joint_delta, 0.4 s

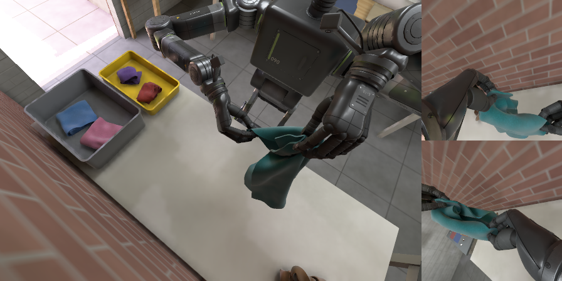R joints 76 41 -68 117 78 -33 101, 415 62 409, -28 94 -19, 95 24 -21, 0, tips 17 47 121, 28 54 125, 4 54 124, -12 50 121, -28 52 109. L joints 127 43 -82 111 77 -96 86, 454 158 537, 29 -13 -95, -92 -32 -24, 1, tips 16 -43 122, 22 -59 125, 4 -59 125, -13 -55 122, -27 -55 109. Torso joints 350. Base. Camera 713 95 892, -38 -21 -90, -60 79 7

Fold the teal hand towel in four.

R574545507544460388538500t503524486i492483492m500493497r500500500l500501500 L430568545542499587508499t504473486i498519492m501510495r500502499l500500500 T502 B500500500
